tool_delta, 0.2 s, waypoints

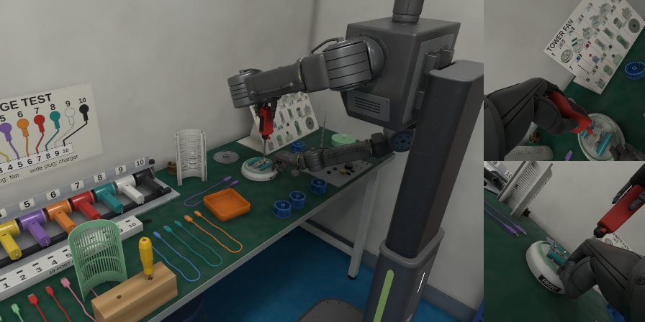R 143 738 1295, -37 86 34, -63 -51 59, 0, tips 17 37 67, 14 41 105, 5 37 63, -9 34 56, -19 32 50. L 115 548 1368, 1 100 -1, 45 -1 -89, 35, tips 15 -15 105, 18 -64 105, 4 -63 105, -10 -63 102, -23 -59 92. Base. Camera 1582, 1 48 88, 100 -2 0

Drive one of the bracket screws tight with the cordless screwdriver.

R499498506501500500500t500500501i501497499m500500501r500500500l500500501 L500499507500500500486t503457480i499526492m500514495r501506498l500499500 B500499499
